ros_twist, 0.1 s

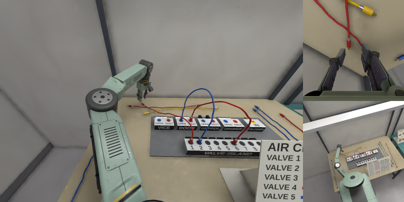R 900 91 89, 15 15 -98, -69 73 0, 40. Base. Camera 244 3 515, 82 2 -57, 3 -100 0

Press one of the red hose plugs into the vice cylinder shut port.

twist: {linear: {x: 0.034, y: -0.011, z: -0.072}, angular: {x: -0.07, y: -0.01, z: -0.15}}
gripper: {position: 0.040}
cmd_vel: {linear: {x: 0.000, y: 0.000}, angular: {z: 0.00}}
